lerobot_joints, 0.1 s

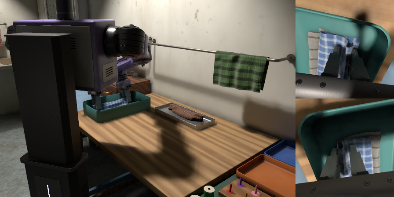R joints 74 -5 77 42 -68 -100 -64, 562 -25 38, -5 -24 -97, -56 -80 22, 24. L joints 67 41 84 106 -77 -83 53, 395 92 38, -16 -16 -97, 56 80 -22, 24. Torso joints 822. Base. Camera -804 -586 536, 90 29 -32, 30 -95 -1
{"right_j1.pos": 74.1, "right_j2.pos": -4.6, "right_j3.pos": 77.2, "right_j4.pos": 42.2, "right_j5.pos": -68.3, "right_j6.pos": -99.9, "right_j7.pos": -64.4, "right_grip.pos": 25, "left_j1.pos": 66.7, "left_j2.pos": 41.0, "left_j3.pos": 83.7, "left_j4.pos": 105.7, "left_j5.pos": -77.0, "left_j6.pos": -82.6, "left_j7.pos": 53.4, "left_grip.pos": 25, "t1.pos": 822.1, "forward.pos": 0.0, "left.pos": 0.0, "turn_left.pos": 0.0}

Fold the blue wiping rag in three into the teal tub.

{"right_j1.pos": 74.2, "right_j2.pos": -4.0, "right_j3.pos": 77.3, "right_j4.pos": 43.3, "right_j5.pos": -68.7, "right_j6.pos": -98.8, "right_j7.pos": -64.4, "right_grip.pos": 25, "left_j1.pos": 67.0, "left_j2.pos": 41.0, "left_j3.pos": 83.5, "left_j4.pos": 105.9, "left_j5.pos": -77.6, "left_j6.pos": -82.9, "left_j7.pos": 53.9, "left_grip.pos": 25, "t1.pos": 822.1, "forward.pos": 0.0, "left.pos": 0.0, "turn_left.pos": 0.0}
